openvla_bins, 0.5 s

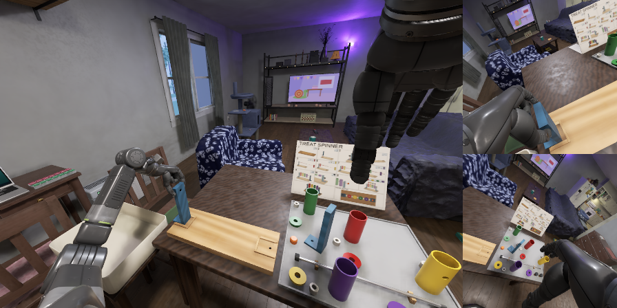R 168 -3 209, 6 91 41, 63 -35 69, 96, tips 15 -12 123, 21 106 124, 4 106 125, -13 107 122, -28 104 102. L -220 146 690, 32 90 30, -39 41 -83, 29, tips 15 -16 124, 15 -75 125, 7 -45 62, -10 -42 56, -22 -42 51. Base. Head 39 20. Camera 607, -6 -91 -41

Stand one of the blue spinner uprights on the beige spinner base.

128 128 128 128 128 128 255 128 128 128 128 128 128 128 128 128 128 128 128 128 128 128 139 131 124 128 128 128 37 128 128 128 128 128 128 128 128 128 128 128 128 128 128 128 128 128 128 128 128
